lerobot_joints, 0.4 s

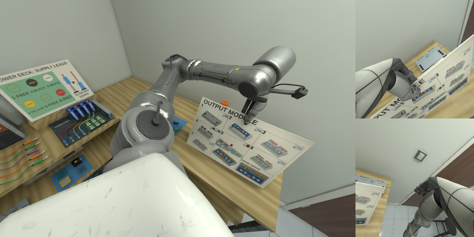R joints 94 49 -58 109 -109 97 -104, 561 -47 406, 0 0 -100, 100 0 0, 104, tips 9 -10 133, 25 112 135, 7 113 135, -11 113 131. L joints 60 70 -41 140 80 -106 101, 502 246 311, -28 -12 -95, -87 -38 30, 0, tips 17 -42 134, 23 -56 135, 5 -55 135, -12 -54 130. Torso joints 760. Base. Head 63 45. Camera 94 74 661, 32 63 -70, 89 -46 0
{"right_j1.pos": 94.3, "right_j2.pos": 49.1, "right_j3.pos": -58.3, "right_j4.pos": 108.6, "right_j5.pos": -108.7, "right_j6.pos": 96.7, "right_j7.pos": -103.8, "right_grip.pos": 100, "right_thumb_x.pos": 8.8, "right_thumb_y.pos": -9.9, "right_thumb_z.pos": 133.1, "right_index_x.pos": 24.9, "right_index_y.pos": 112.2, "right_index_z.pos": 134.9, "right_middle_x.pos": 6.5, "right_middle_y.pos": 112.7, "right_middle_z.pos": 135.3, "right_ring_x.pos": -11.4, "right_ring_y.pos": 113.1, "right_ring_z.pos": 131.4, "left_j1.pos": 60.3, "left_j2.pos": 69.7, "left_j3.pos": -41.4, "left_j4.pos": 139.8, "left_j5.pos": 79.7, "left_j6.pos": -106.5, "left_j7.pos": 100.8, "left_grip.pos": 0, "left_thumb_x.pos": 17.2, "left_thumb_y.pos": -42.2, "left_thumb_z.pos": 133.8, "left_index_x.pos": 22.7, "left_index_y.pos": -56.2, "left_index_z.pos": 135.1, "left_middle_x.pos": 5.3, "left_middle_y.pos": -54.9, "left_middle_z.pos": 134.9, "left_ring_x.pos": -11.7, "left_ring_y.pos": -53.8, "left_ring_z.pos": 130.4, "t1.pos": 759.7, "forward.pos": 0.0, "left.pos": 0.0, "turn_left.pos": 0.0, "pan.pos": 62.9, "tilt.pos": 44.6}

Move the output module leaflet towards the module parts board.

{"right_j1.pos": 94.5, "right_j2.pos": 49.2, "right_j3.pos": -58.7, "right_j4.pos": 108.7, "right_j5.pos": -108.6, "right_j6.pos": 96.4, "right_j7.pos": -103.6, "right_grip.pos": 100, "right_thumb_x.pos": 8.8, "right_thumb_y.pos": -9.9, "right_thumb_z.pos": 133.1, "right_index_x.pos": 24.9, "right_index_y.pos": 112.2, "right_index_z.pos": 134.9, "right_middle_x.pos": 6.5, "right_middle_y.pos": 112.7, "right_middle_z.pos": 135.4, "right_ring_x.pos": -11.4, "right_ring_y.pos": 113.1, "right_ring_z.pos": 131.4, "left_j1.pos": 68.6, "left_j2.pos": 73.7, "left_j3.pos": -45.6, "left_j4.pos": 135.7, "left_j5.pos": 86.1, "left_j6.pos": -102.7, "left_j7.pos": 97.3, "left_grip.pos": 0, "left_thumb_x.pos": 15.2, "left_thumb_y.pos": -70.3, "left_thumb_z.pos": 120.6, "left_index_x.pos": 21.3, "left_index_y.pos": -40.9, "left_index_z.pos": 127.9, "left_middle_x.pos": 5.5, "left_middle_y.pos": -47.1, "left_middle_z.pos": 130.4, "left_ring_x.pos": -11.2, "left_ring_y.pos": -52.2, "left_ring_z.pos": 129.6, "t1.pos": 760.2, "forward.pos": 0.0, "left.pos": 0.0, "turn_left.pos": 0.0, "pan.pos": 62.8, "tilt.pos": 44.6}
